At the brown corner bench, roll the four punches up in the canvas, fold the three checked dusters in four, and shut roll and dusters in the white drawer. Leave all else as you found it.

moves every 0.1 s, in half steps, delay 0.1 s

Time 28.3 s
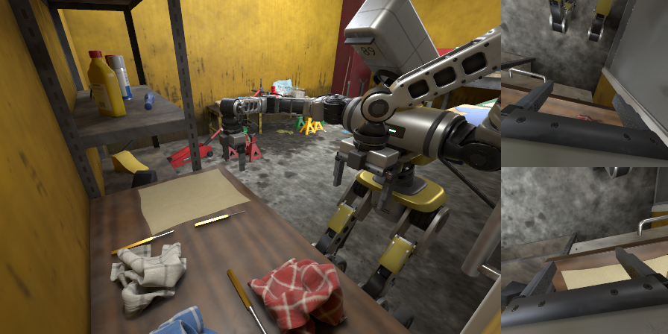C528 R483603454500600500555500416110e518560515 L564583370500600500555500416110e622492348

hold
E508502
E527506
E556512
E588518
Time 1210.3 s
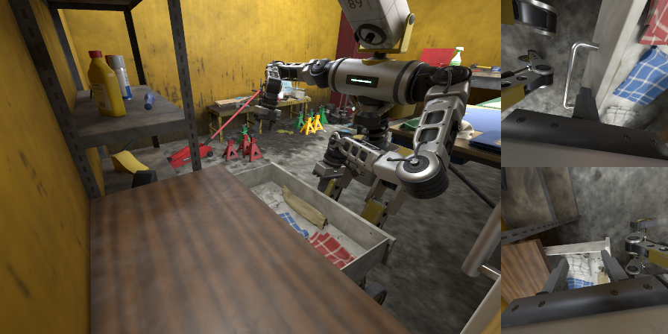C528 R511591493478597486581526553061e531532572 L561627433476597496417477448000e596568367

L454504472491500511500
L449504469491500511500
L447502468490498513500
L447502468490498513500e490486496
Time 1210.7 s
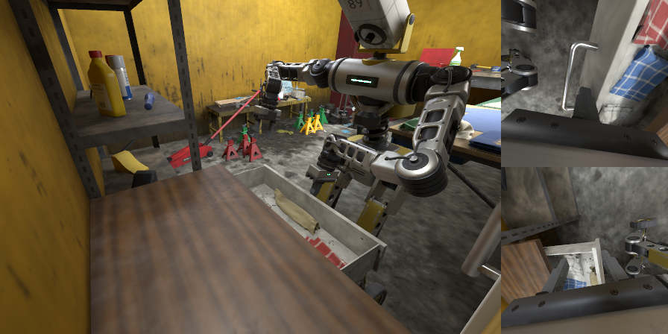C528 R511591493478597486581526553061e531532572 L552627428468594490420468450000e594566366

L447502468491500511500e490484496
L449502469491500511500e492488498
L451502470493498512500
L454502472494498510500
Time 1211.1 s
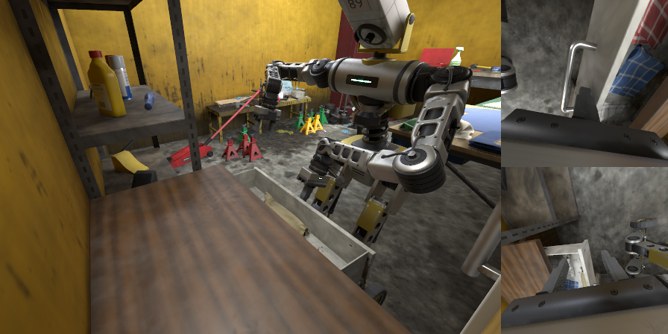C528 R511591493478597486581526553061e531532572 L540627421460590483424457452000e592563366

L457502471492500509500
L457502471493500507500
L456500473495500509500
L456502473495498509500
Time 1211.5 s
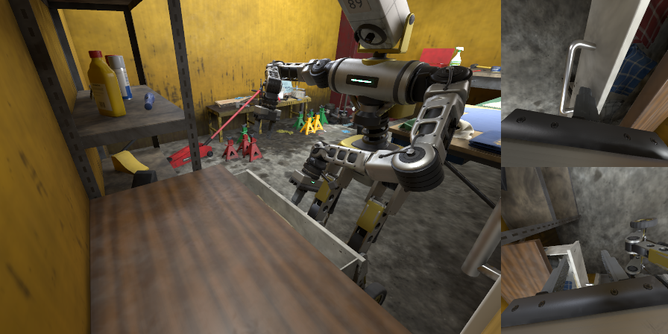C528 R511591493478597486581526553061e531532572 L531628416455587479427450454000e591562367

L456502473495498509500
L458502472493500507500
L460500473494500506500
L462500474496500507500e489490503
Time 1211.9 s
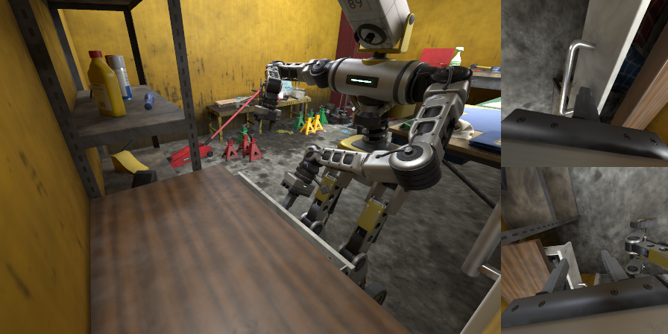C528 R511591493478597486581526553061e531532572 L524628411451583475429445455000e590562367

L467500477496500507500
L475500483497500505500
L486500489
hold
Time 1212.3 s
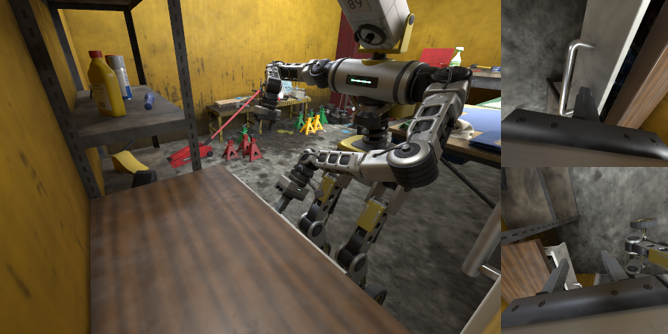C528 R511591493478597486581526553061e531532572 L518628408447581474431441457000e589561368

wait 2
L498500496
L494500494
L491500492
L489500491499498502500
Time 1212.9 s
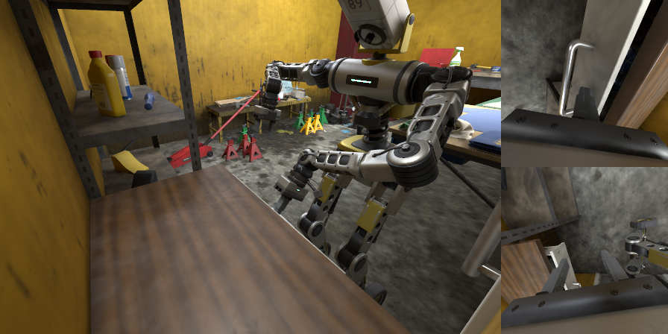C528 R511591493478597486581526553061e531532572 L518628407448581474431442457000e589561368

L489500491
L491500492
L491500492
L491500492
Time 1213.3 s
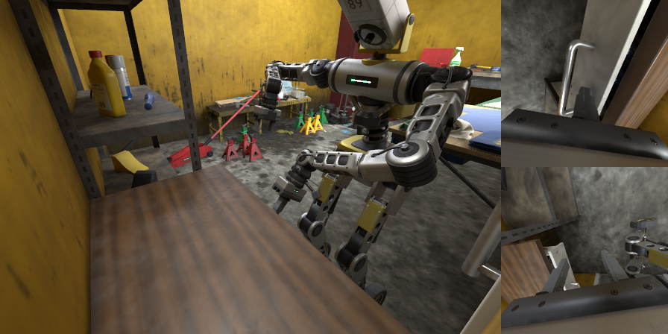C528 R511591493478597486581526553061e531532572 L516628406447581473432441457000e588560368

L489500491
L489500491
L491500492
L491500492
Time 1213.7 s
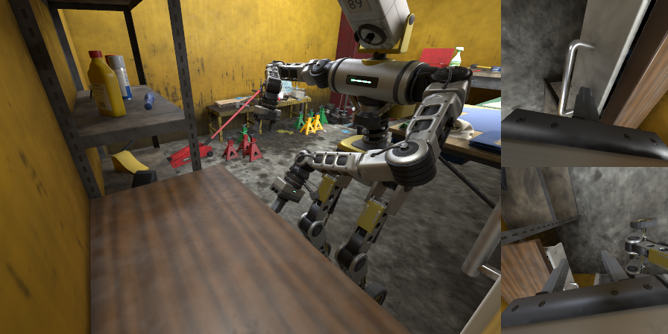C528 R511591493478597486581526553061e531532572 L514628405447581473432441457000e588560368

L491500492
L489500491
L491500492
L491500492
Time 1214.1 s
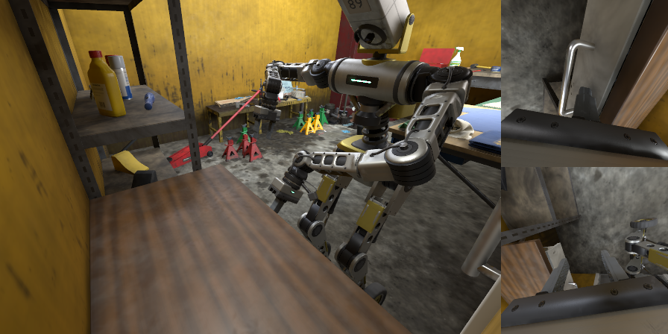C528 R511591493478597486581526553061e531532572 L513628404447581473432441457000e587560368

L491500492
L489500491
L489500491
L491500492
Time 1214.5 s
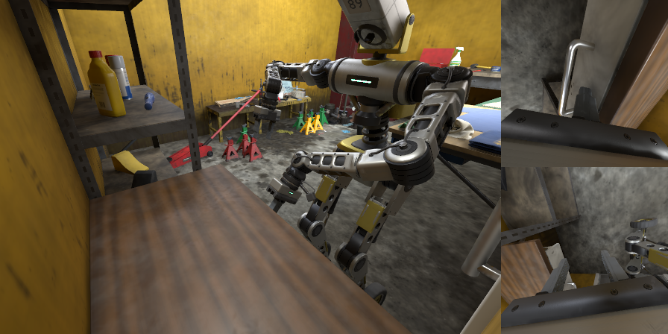C528 R511591493478597486581526553061e531532572 L511628403447581473432441457000e587560369

L493500493
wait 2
L494496494
L498492496
L503484499
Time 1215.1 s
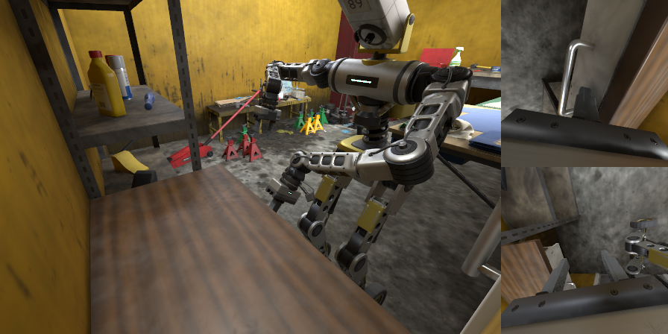C528 R511591493478597486581526553061e531532572 L511628403448581473432441456000e587560369

L510476504
L517476510
L522478514501500498510
L529476518504500493508
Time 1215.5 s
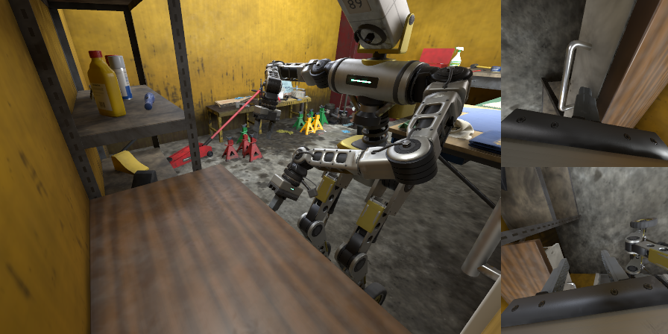C528 R511591493478597486581526553061e531532572 L513623404447581473432441456000e588558367

L535474524506500490500
L542474528507500488504e498480492
L547476531508500486516e500484493
L548480532509500485500
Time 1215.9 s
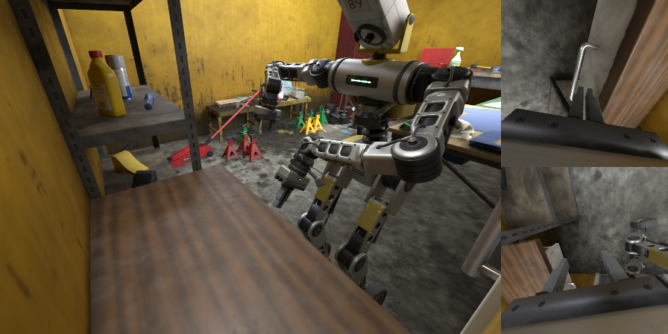C528 R511591493478597486581526553061e531532572 L520618409452585476429447454010e588555365

L548486532510500483515
L551490531511500481500
L553490532513500480515
L554492535513500480500
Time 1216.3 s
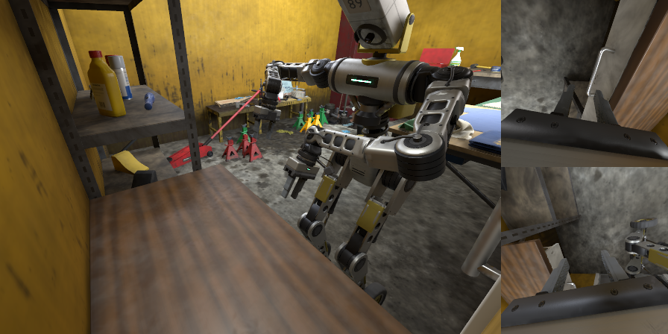C528 R511592493478597486581526553061e531532572 L533614417465592485422462450050e589555364

L554496535511500481508
L546498528509502485500
L534500521507502488500
L517500510
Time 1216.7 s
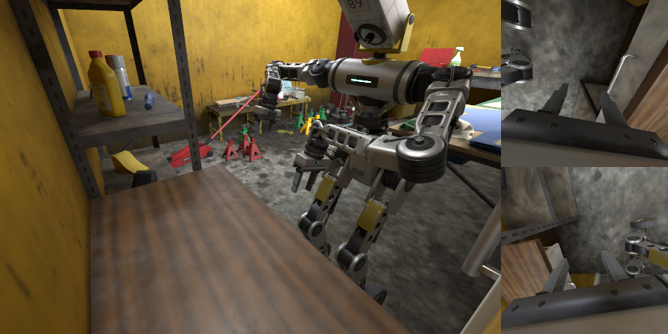C528 R511591493478597486581526553061e531532572 L543613423476597492418475448060e590556364

hold
L500500500
hold
hold
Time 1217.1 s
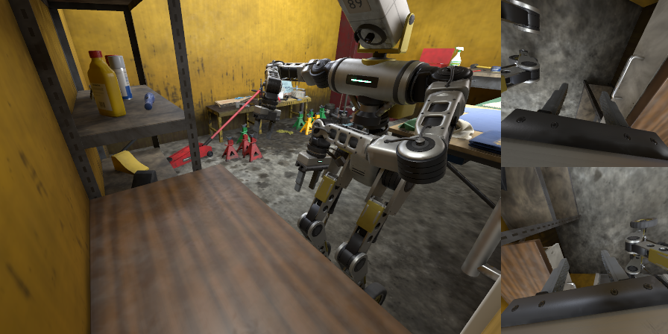C528 R511591493478597486581526553061e531532572 L545613424479597493417478448060e590556364

hold
hold
hold
hold
